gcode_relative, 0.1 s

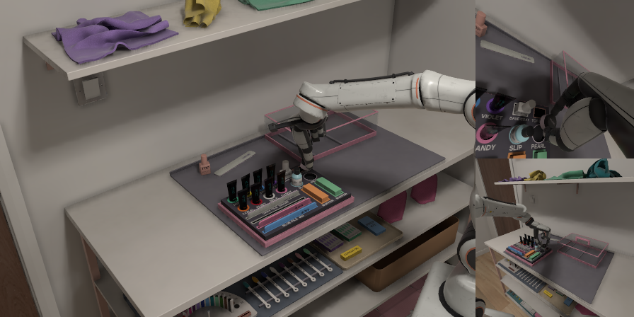R 588 -147 95, -13 -12 -98, 64 -77 1, 14, tips 21 41 177, 22 91 178, 9 64 89, -14 60 80, -31 60 72. Base. Camera 47 1097 931, 45 -72 -52, -86 -51 -5

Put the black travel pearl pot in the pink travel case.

G91 G1 X-5.5 Y3.3 Z0.0 A0.0 B-0.2 C-1.0 S0.0
